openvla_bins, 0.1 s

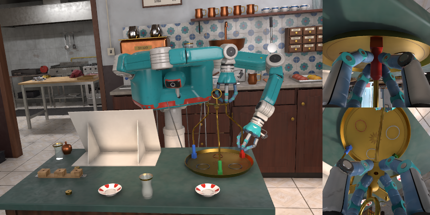R 290 -33 1356, 1 98 21, -20 20 -96, 17, tips 0 -14 122, 14 0 122, 0 15 122, -16 0 122. L 386 191 1440, -51 86 -5, 82 47 -33, 12, tips 0 13 122, 15 0 123, 0 -12 123, -12 0 123. Base. Camera 575, -7 -97 -22

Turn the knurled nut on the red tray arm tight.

128 128 128 128 128 128 20 128 122 130 137 128 132 128 138 132 118 128 132 128 128 128 128 128 128 1 127 134 130 136 126 131 126 122 130 121 126 131 128 128 128
